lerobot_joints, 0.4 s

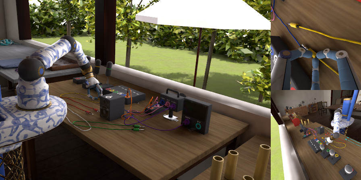R joints -30 71 7 58 -38 72 -44, 577 201 765, 6 -54 -84, -9 83 -54, 12, tips 0 -19 132, 10 5 132, -11 5 133. Torso joints 514. Base. Camera -415 -1159 1376, 67 68 -31, 72 -69 5
{"j1.pos": -30.2, "j2.pos": 70.8, "j3.pos": 7.4, "j4.pos": 58.3, "j5.pos": -38.0, "j6.pos": 72.5, "j7.pos": -43.6, "grip.pos": 8, "thumb_x.pos": 0.0, "thumb_y.pos": -18.8, "thumb_z.pos": 132.3, "index_x.pos": 10.1, "index_y.pos": 4.6, "index_z.pos": 132.4, "middle_x.pos": -10.6, "middle_y.pos": 5.0, "middle_z.pos": 133.2, "t1.pos": 513.6, "forward.pos": 0.0, "left.pos": 0.0, "turn_left.pos": 0.0}

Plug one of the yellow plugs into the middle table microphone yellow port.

{"j1.pos": -30.2, "j2.pos": 70.6, "j3.pos": 7.4, "j4.pos": 58.6, "j5.pos": -38.0, "j6.pos": 72.6, "j7.pos": -43.6, "grip.pos": 0, "thumb_x.pos": 0.0, "thumb_y.pos": -15.4, "thumb_z.pos": 130.9, "index_x.pos": 5.6, "index_y.pos": 3.5, "index_z.pos": 129.9, "middle_x.pos": -5.4, "middle_y.pos": 2.7, "middle_z.pos": 129.5, "t1.pos": 513.5, "forward.pos": 0.0, "left.pos": 0.0, "turn_left.pos": 0.0}
